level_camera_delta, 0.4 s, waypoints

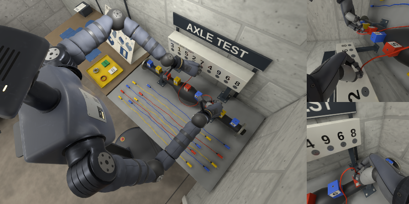R 218 863 366, 0 74 68, 100 -5 6, 0, tips 18 38 124, 17 56 126, 6 44 66, -10 41 59, -21 41 53. L 150 797 547, 54 67 52, -70 0 72, 0, tips 18 -39 125, 16 -56 125, 6 -44 67, -10 -41 60, -21 -40 55. Base. Camera 1027, -13 91 40, 99 14 0

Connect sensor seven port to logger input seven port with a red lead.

R500495499500500500501t501497500i500502500m500500499r500500500l500500500 L496500496500500500501t500503500i500499500m500500500r500500500l500500500 B500500501
